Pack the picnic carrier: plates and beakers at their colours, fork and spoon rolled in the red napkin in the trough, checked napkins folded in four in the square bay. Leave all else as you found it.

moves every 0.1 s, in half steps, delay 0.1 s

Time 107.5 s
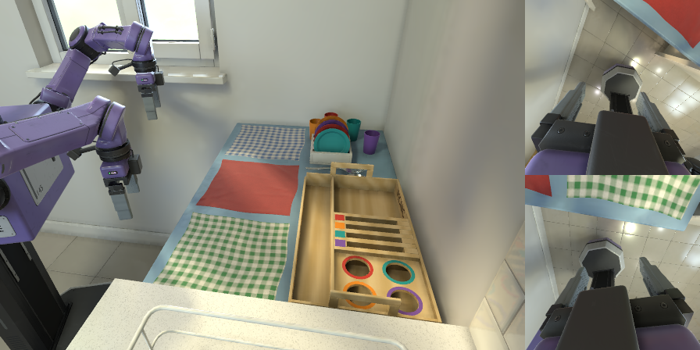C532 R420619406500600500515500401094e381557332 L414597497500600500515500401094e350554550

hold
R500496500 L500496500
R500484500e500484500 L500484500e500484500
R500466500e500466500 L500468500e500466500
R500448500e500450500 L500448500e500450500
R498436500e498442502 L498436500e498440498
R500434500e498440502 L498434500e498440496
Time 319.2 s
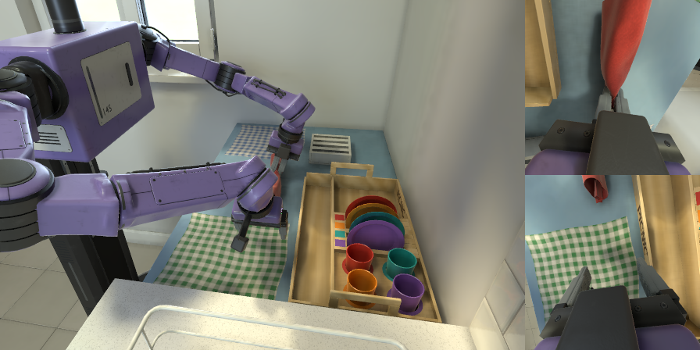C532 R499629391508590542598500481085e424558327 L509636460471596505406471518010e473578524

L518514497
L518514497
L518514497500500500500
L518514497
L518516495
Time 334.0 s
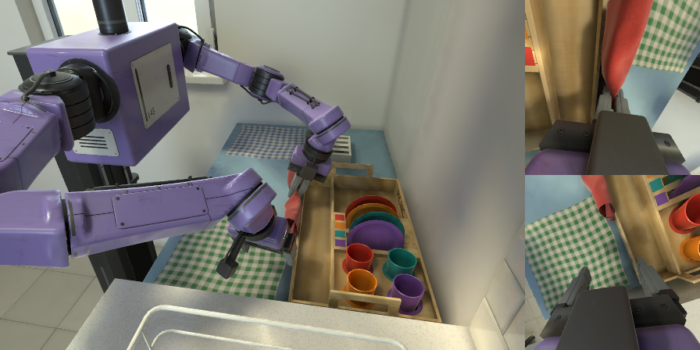C532 R502621367517590539592500461085e419552311 L519628423466594506408466518010e503575496

hold
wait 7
L506498498
L512498497
L522498495500500502500
L530498495
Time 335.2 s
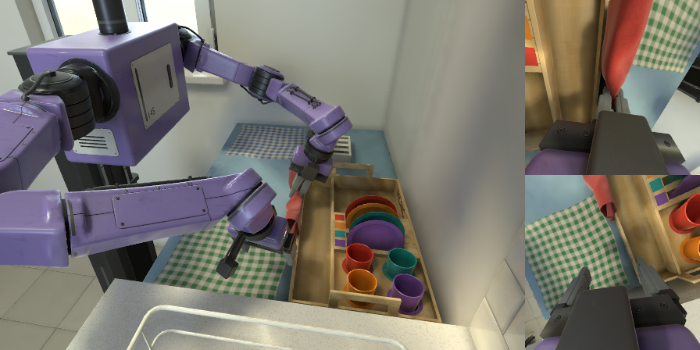C532 R502621367517590539592500461085e419552311 L520628423466594506408466518010e503575496

L536498494500500502500
L536498494500500502500
L536498494502500502500
L534498494502500502500
L534500494500498502500e492496464
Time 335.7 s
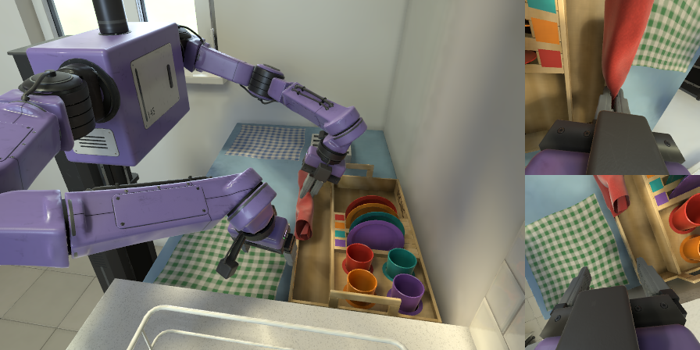C532 R502621367517590539592500461085e419552311 L527628422464593507409464518010e503573490

L530504493
L522512497500500502500
L516516499
L512516499
L508512498
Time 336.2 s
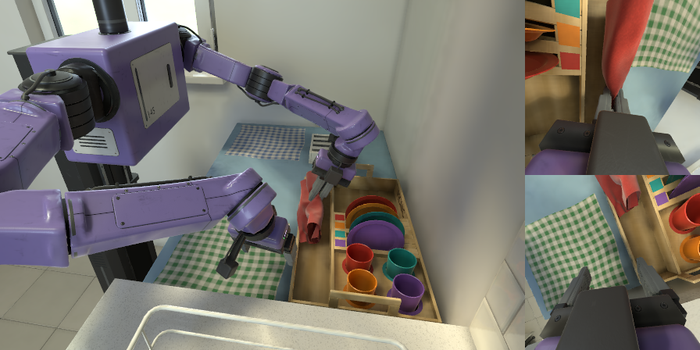C532 R502622367517590539592500461085e419552311 L533630421463592507409462517010e501572483

L504508498
hold
hold
hold
hold
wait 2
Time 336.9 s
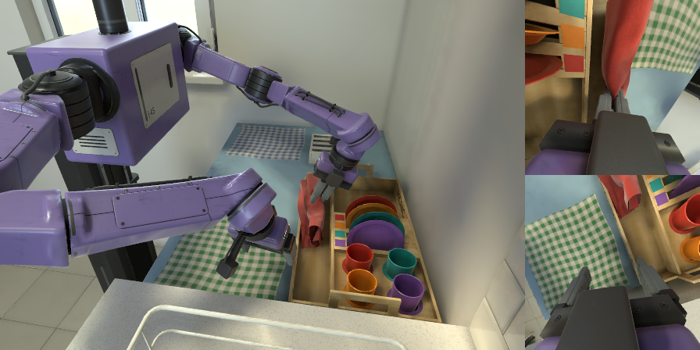C532 R502621367517590539592500461085e419552311 L533631421463593507409462517010e501572481

hold
hold
hold
hold
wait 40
L504502500498500494500
